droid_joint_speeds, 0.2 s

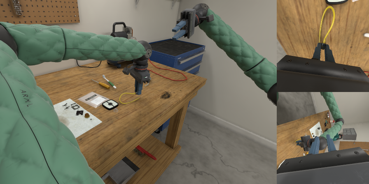R joints 88 14 -53 69 141 -96 31, 788 103 332, -64 68 -36, -26 25 93, 24. L joints 120 44 -119 102 107 -78 -12, 795 243 45, 3 2 -100, 89 44 4, 14. Torso joints 505. Camera 121 306 430, 86 -8 -50, -6 -100 6

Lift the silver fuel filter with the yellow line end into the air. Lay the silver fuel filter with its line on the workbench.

[0.00, 0.00, 0.00, 0.01, 0.00, 0.00, 0.00, 0.78, -0.05, -0.04, -0.08, -0.06, 0.12, 0.08, 0.12, 0.96, 0.000]
